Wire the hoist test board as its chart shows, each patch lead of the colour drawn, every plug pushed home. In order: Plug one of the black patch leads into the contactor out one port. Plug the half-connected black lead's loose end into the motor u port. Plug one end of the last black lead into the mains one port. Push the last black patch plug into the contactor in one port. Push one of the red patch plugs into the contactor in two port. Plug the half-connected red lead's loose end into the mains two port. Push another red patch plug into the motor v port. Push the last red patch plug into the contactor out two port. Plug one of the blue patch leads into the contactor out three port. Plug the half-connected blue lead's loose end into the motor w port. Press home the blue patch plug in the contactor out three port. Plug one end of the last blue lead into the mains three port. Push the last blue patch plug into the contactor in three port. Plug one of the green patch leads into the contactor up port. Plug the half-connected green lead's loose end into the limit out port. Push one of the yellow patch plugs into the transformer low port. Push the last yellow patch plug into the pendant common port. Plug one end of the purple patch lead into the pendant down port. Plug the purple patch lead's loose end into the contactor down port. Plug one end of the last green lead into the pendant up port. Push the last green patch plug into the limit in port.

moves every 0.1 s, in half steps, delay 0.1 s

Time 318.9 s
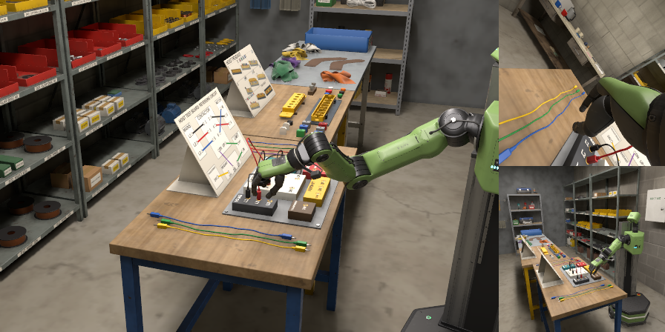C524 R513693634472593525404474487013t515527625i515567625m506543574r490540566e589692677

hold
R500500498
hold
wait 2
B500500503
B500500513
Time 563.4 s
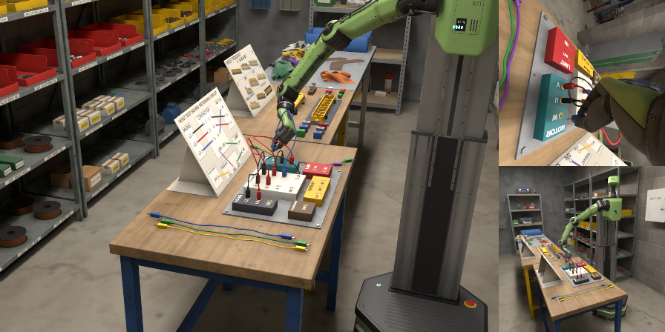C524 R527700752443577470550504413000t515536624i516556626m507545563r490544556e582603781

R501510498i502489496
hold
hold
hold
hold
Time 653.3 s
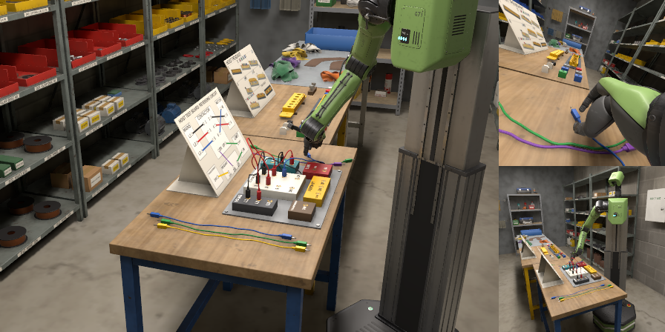C524 R560712777484591537548474584013t514527624i515567626m506543574r490540566e601622757

R501486494
R500486496502500498500
R503484494502498498500
R503480494502498498500
R502480496502498498500
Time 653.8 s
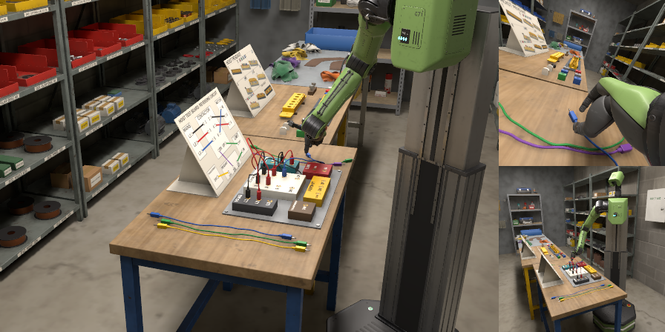C524 R561708775485591538546472584013t515527624i515567626m506543574r490540566e602620759

R502480496504498498500
R500478496
R500476498504498498500
R500476498504498498500
R500476498504498498500
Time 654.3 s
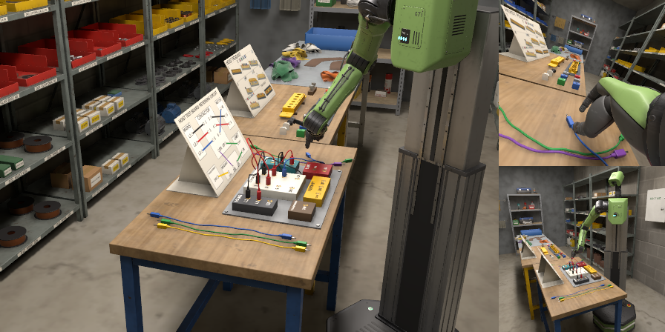C524 R561702775485590541544469584013t515527624i515567626m506543574r490540566e602617761

R498476498504498498500
R498476500504498498500
R498478500504498498500
R498478500504498498500
R498480500504498498500
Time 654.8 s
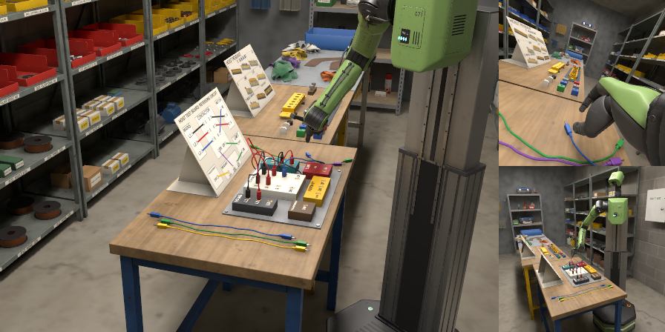C524 R561696774485589544542465584013t515527624i515567626m506543574r490540566e601615763

R498480500504498498500
R498482500504498498500
R498484500
R500488502504500500500
R500488502
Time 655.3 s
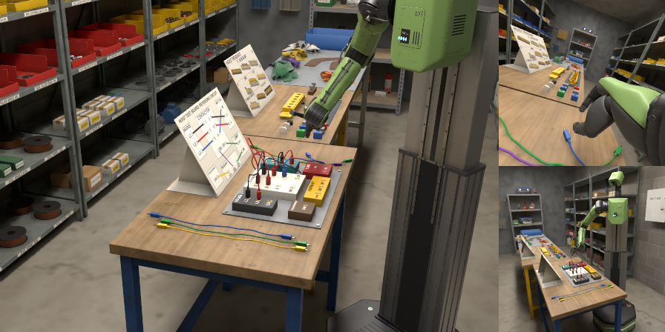C524 R561692774485587547540462584013t515527624i515567626m506543574r490540566e600613765

R498490500502500498500
R498492500
hold
R500498500500500500500
hold
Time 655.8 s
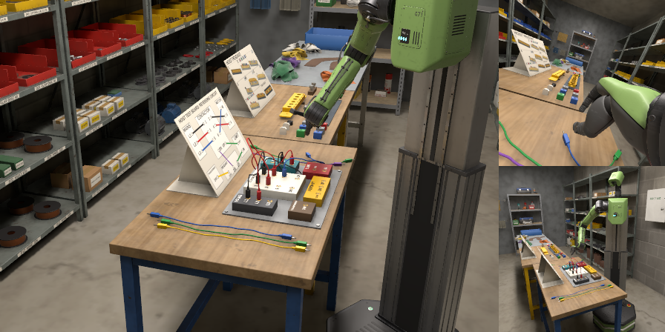C524 R560690775486587548539460583013t515527624i515567626m506543574r490540566e600613765

hold
R500502498498496496500
R498504496497492490500
R496504496496488483500
R496506496494486479500
R497508494494484477500
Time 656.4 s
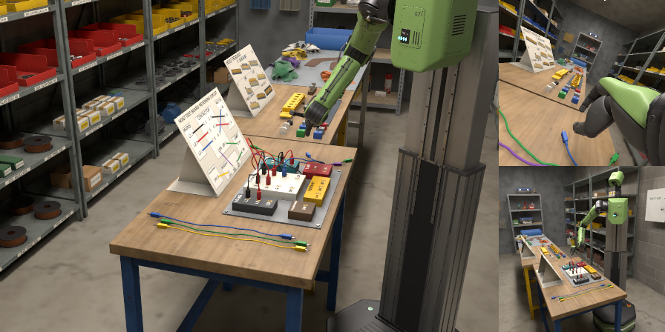C524 R560691774492589544529459587013t515527624i515567626m506543574r490540566e599612766

R497508494492482475500
R497506494493482473500
R499506494495482473500
R497506492492482475500
R497506492492480475500
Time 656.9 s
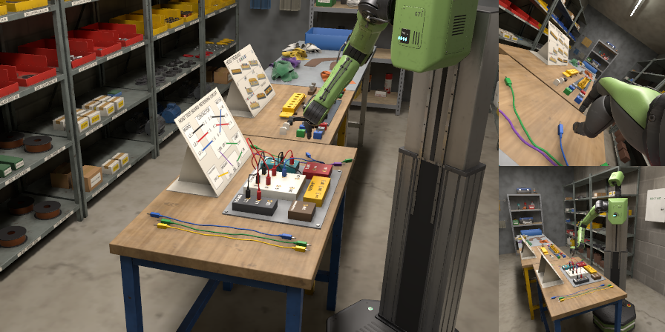C524 R560693772506592539504461592013t515527624i515567626m506543574r490540566e599612766

R499506494495480473500
R499506494495480473500
R499506494494480475500
R499504494494480475500
R499504494494480475500
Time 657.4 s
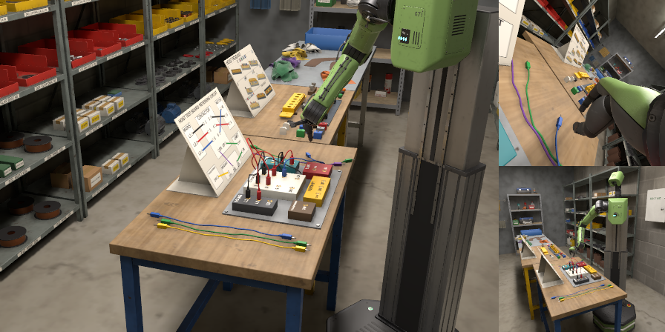C524 R560695770521591537478467592013t515527624i515567626m506543574r490540566e598611766

R499504494494480475500
R498502496496480476500
R498502496496480476500
R498502496496478476500
R498502496494478475500
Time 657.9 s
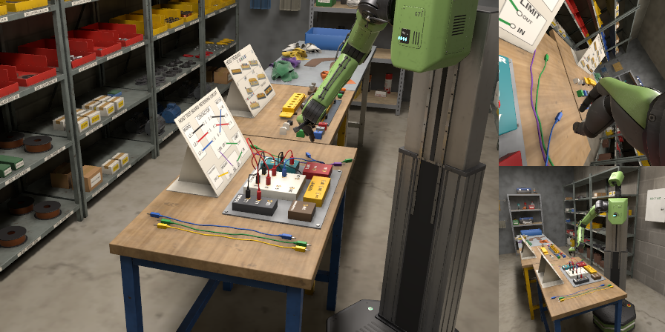C524 R560695769534586539455479587013t515527624i515567626m506543574r490540566e597611767

R500502496496478476500
R500502496496480476500
R498502496496478476500
R498500496496478476500
R498500498498478476500
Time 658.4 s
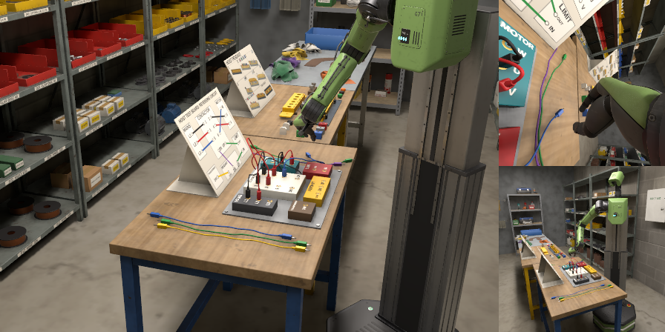C524 R560695768544578544435494576013t515527624i515567626m506543574r490540566e596610767

R498500498498478476500
R498500498496478476500
R498500496496478476500
R498500498498478476500
R498498498498478478500
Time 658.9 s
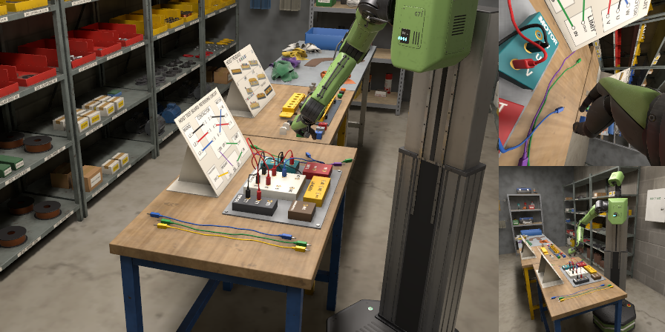C524 R560695768551568553422511561013t515527624i515567626m506543574r490540566e596610767

R498498500498478478500
R496498500498476478500
R496498500498476476500
R496498500498476476500
R496498500500476478500
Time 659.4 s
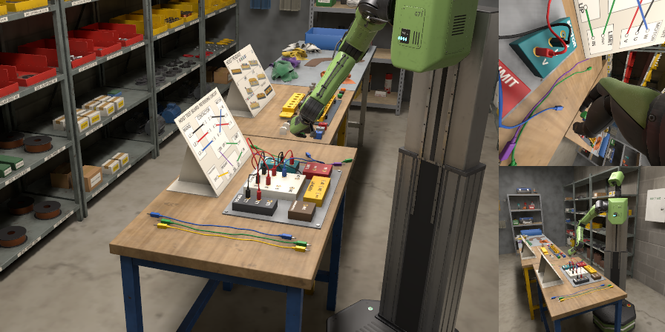C524 R559694769551558563414529543013t515527624i515567626m506543574r490540566e595610767

R496498500500478478500
R496498500500476478500
R496498500500476478500
R494496501500476478500
R494496499500478480500
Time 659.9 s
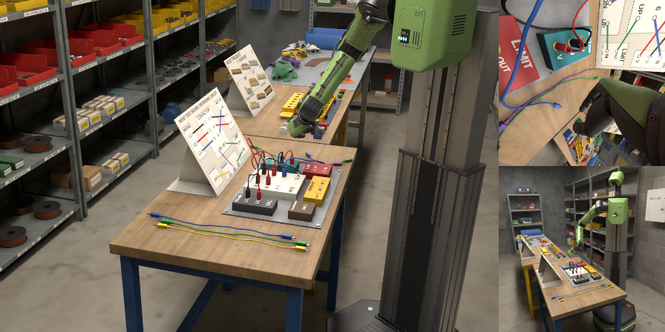C524 R557693769547548574415546525013t515527624i515567626m506543574r490540566e594609768

R494498499500480482500
R496498500500482484500
R496498500501488488500
R498498500501492492500
hold
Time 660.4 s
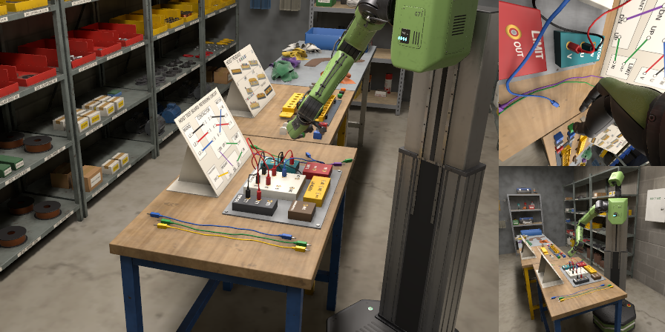C524 R556692769542541581419557513013t515527624i515567626m506543574r490540566e594609768

hold
hold
B491500496
B477500488
B461501479
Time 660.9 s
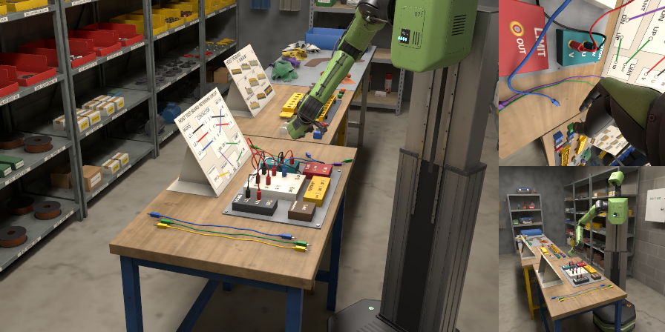C524 R559692772543541581419557514013t515527624i515567626m506543574r490540566e598609771

R511500509 B450501472
B443502470
B443502470
B449501474
B461501481
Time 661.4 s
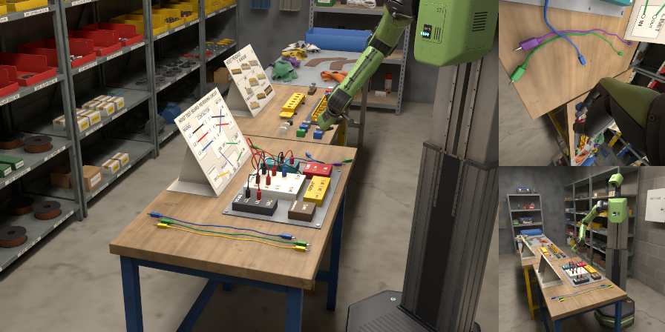C524 R594692797551542576421557522013t515527624i515567626m506543574r490540566e631609791

R492498494 B476500487
hold
hold
R494500496
hold
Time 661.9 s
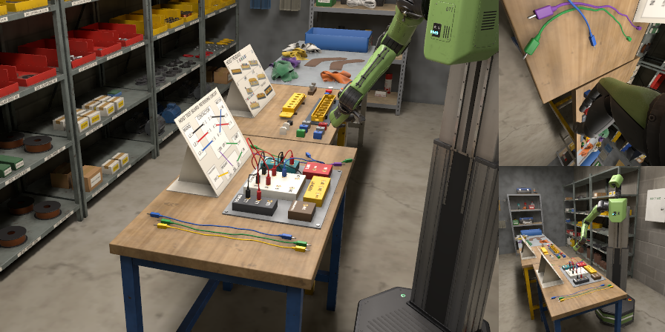C524 R600692801552541575421557524013t515527624i515567626m506543574r490540566e638609794

hold
hold
hold
hold
hold
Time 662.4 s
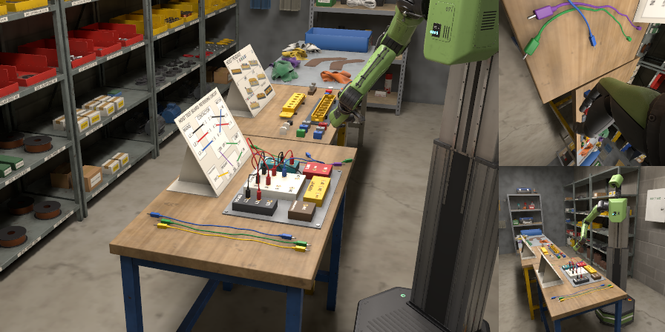C524 R601692801552541575421557524013t515527624i515567626m506543574r490540566e638609794

R500508500e500508500
R502522500e500524500
R502540500e500538498
R500550498e502548498
R498550498e500548498
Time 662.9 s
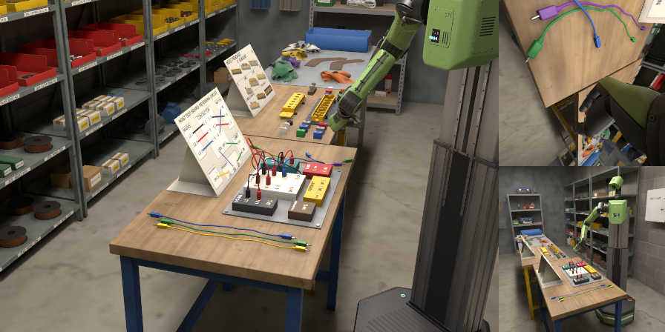C524 R601700802553541574421557524013t515527624i515567626m506543574r490540566e638616794

R500540498e500542502
R502524500e498528504
hold
R500500500
hold
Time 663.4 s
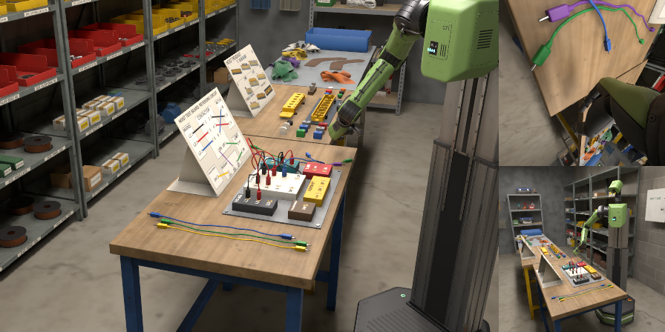C524 R601705801552541575421557524013t515527624i515567626m506543574r490540566e638622794

hold
hold
R500500500500496494500
R500500498500490488500
R500498496499484484500
R502496496499480480500
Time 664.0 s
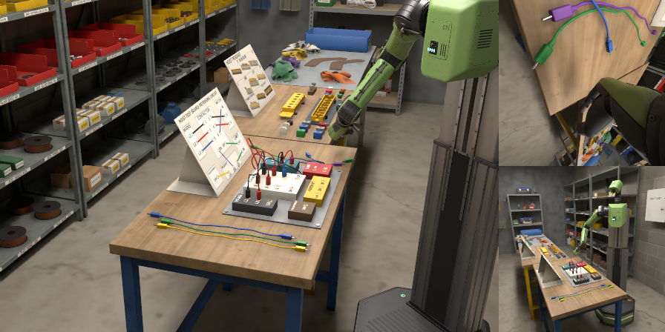C524 R601705801551538577423561520013t515527624i515567626m506543574r490540566e638622794

R502496496499478476500
R500498496499476474500
R498498494499474474500
R500496494499474474500
R500496494499474474500
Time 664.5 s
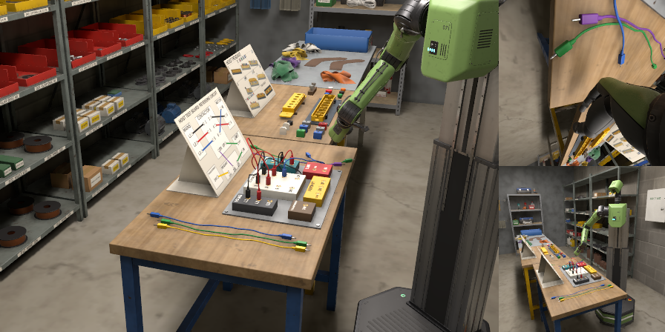C524 R600704801541529587436577504013t515527624i515567626m506543574r490540566e639623793

R498498496499474474500
R498498496499474474500
R498498496501474474500
R498498496499474474500
R498498496499474474500
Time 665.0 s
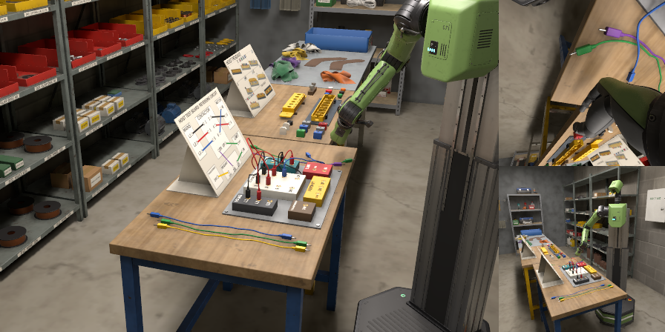C524 R599703800525522594457590491013t515527624i515567626m506543574r490540566e640624792

R498498496499474476500
R498500496499474476500
R498500496499474476500
R498500496499474476500
R498500496499476478500
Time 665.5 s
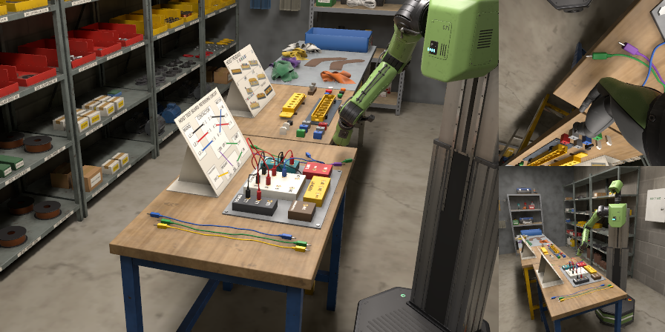C524 R598703799506519598482597482013t515527624i515567626m506543574r490540566e641625792

R500500498499476478500
R502500498499476478500
R502500498499478480500
R500500496501478480500
R496500494501478480500
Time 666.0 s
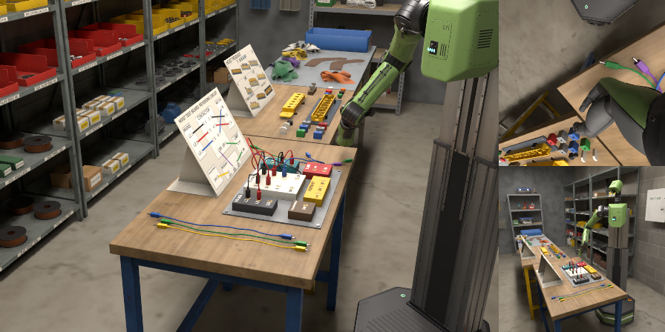C524 R597703799489520597505598480013t515527624i515567626m506543574r490540566e642625792

R490498492501476478500
R486496491501476478500
R481496487503476478500
R479494485503476476500
R477494485503476476500
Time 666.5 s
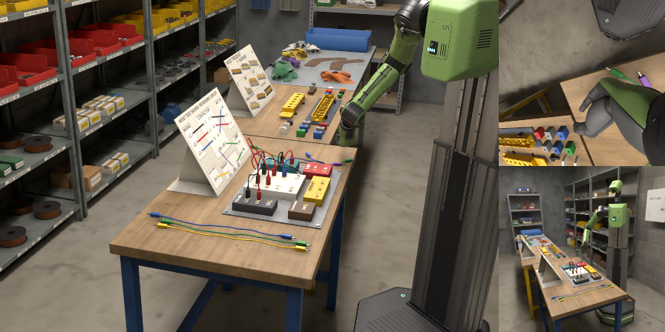C524 R593702796472523593528595485013t515527624i515567626m506543574r490540566e642628790

R477492485503476476500
R475492483503474476500
R475492481503474476500
R475492479503476476500
R473492477503476474500
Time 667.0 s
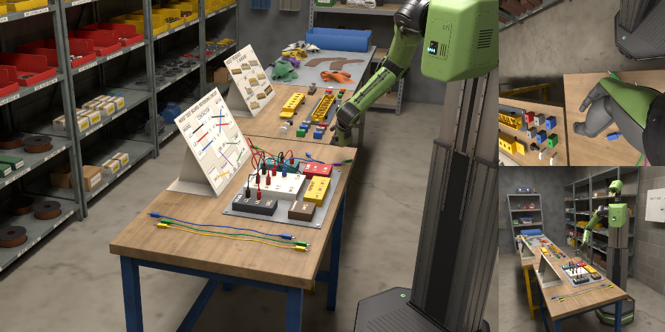C524 R586701791457529586551586496013t515527624i515567626m506543574r490540566e639631787

R473492477503474474500
R473492477501474474500
R473492477501476474500
R473492477501476474500
R473492477501476474500
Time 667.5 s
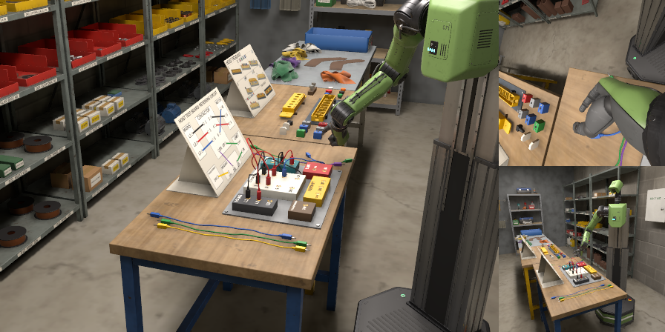C524 R579699784447540575569571511013t515527624i515567626m506543574r490540566e636636782

R473494477501476472500
R473496479501478472500
R473498481501480472500
R475502481501482472500
R475504481501482470500
